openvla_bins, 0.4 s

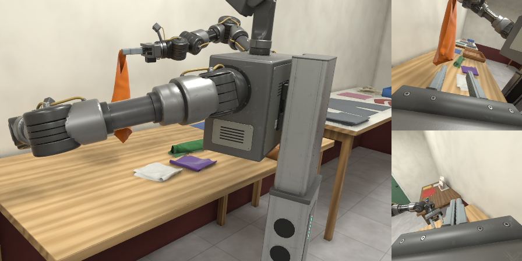R -260 -289 1319, -92 14 -37, -40 -28 87, 2. L -354 -16 1176, 56 -13 82, 82 21 -52, 46. Base. Camera 1346, 7 -96 -28

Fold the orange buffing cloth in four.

130 130 122 128 89 125 11 128 128 128 128 128 128 107 128 128 128
